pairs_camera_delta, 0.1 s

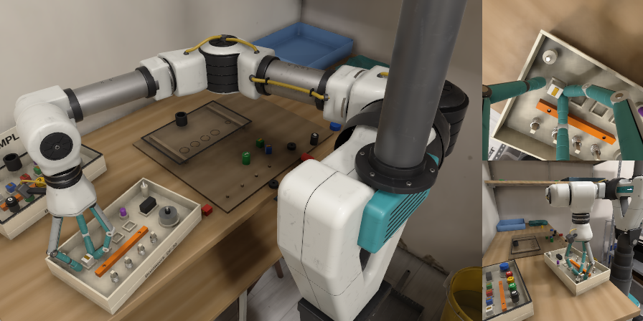R -298 187 818, 0 78 63, 54 -53 66, 19, tips 0 -33 201, 6 4 199, -6 4 199. Base. Camera 711, 0 -77 -64

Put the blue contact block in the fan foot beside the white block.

position x=+3 y=-2 z=+2 grip=-1 thumb thumb_x=+0 thumb_y=+1 thumb_z=+0 index index_x=+0 index_y=+0 index_z=+0 middle middle_x=+0 middle_y=+0 middle_z=+0 | base forward=+0 left=+0 turn_left=+0.0
